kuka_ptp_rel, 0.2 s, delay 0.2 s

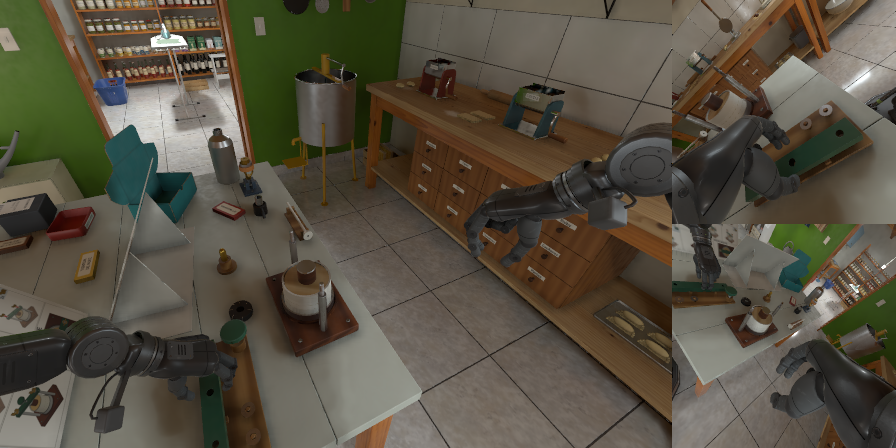R joints 67 75 -49 113 96 -72 -9, 419 -299 314, 1 0 -100, 71 70 1, 29, tips 15 25 125, 24 69 126, 6 69 125, -10 40 66, -21 39 59. L joints 85 62 -119 111 99 -26 -37, 368 203 62, 0 0 -100, -31 95 0, 48, tips 15 -16 124, 24 -78 125, 7 -79 125, -10 -40 66, -21 -39 60. Torso joints 358. Base. Camera 80 -9 663, 78 -8 -62, -10 -99 0

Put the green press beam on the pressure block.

L: PTP_REL {A1 -0.99, A2 -0.36, A3 0.20, A4 -0.78, A5 0.27, A6 0.50, A7 -0.78}
L: GRIP(48.0)
